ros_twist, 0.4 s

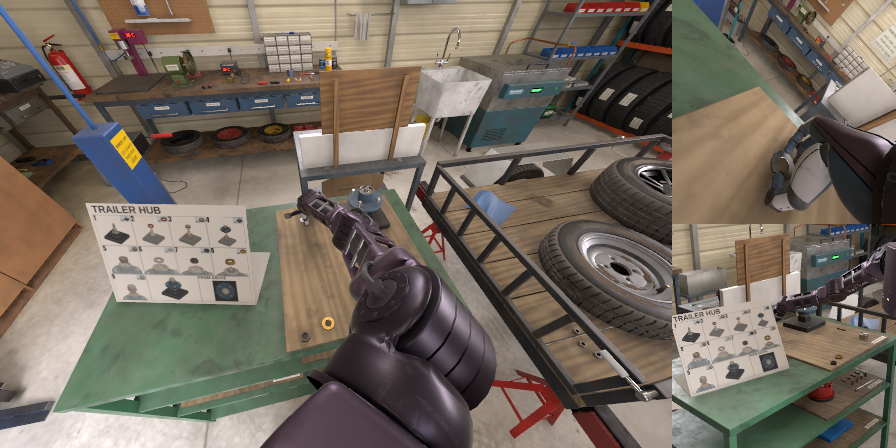R 543 -523 870, 0 0 -100, 80 -60 0, 17, tips 14 18 90, 14 59 91, 5 36 58, -8 34 52, -18 33 47. Base. Head -57 47. Camera 93 -70 1515, 37 -57 -73, -84 -55 0

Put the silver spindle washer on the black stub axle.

twist: {linear: {x: -0.003, y: -0.005, z: 0.046}, angular: {x: 0.00, y: 0.00, z: 0.02}}
gripper: {position: 0.002}
thumb: {thumb_x: 0.000, thumb_y: 0.000, thumb_z: 0.000}
index: {index_x: 0.000, index_y: 0.000, index_z: 0.000}
middle: {middle_x: 0.000, middle_y: 0.003, middle_z: -0.003}
ring: {ring_x: 0.000, ring_y: 0.002, ring_z: -0.004}
little: {little_x: 0.000, little_y: 0.003, little_z: -0.002}
cmd_vel: {linear: {x: 0.000, y: 0.000}, angular: {z: 0.000}}
head: {pan: 0.00, tilt: 0.00}
